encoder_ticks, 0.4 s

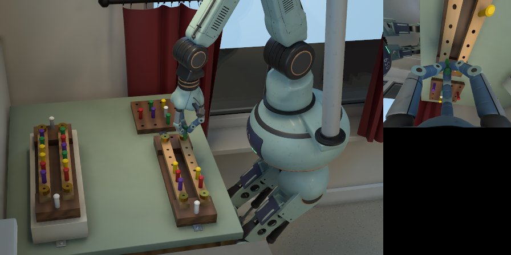R joints -19 6 131 -6 35 42, 306 106 124, 0 -1 -100, 95 -32 0, 7, tips 0 -11 146, 10 6 146, -10 6 147. Torso joints 242. Base. Camera 659 1476 1155, -21 -78 -59, -97 22 5
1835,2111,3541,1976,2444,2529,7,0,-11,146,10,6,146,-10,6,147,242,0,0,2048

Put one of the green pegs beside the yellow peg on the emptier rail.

1689,2164,3477,1954,2466,2664,0,0,2,139,-6,-4,136,7,-4,135,242,0,0,2048
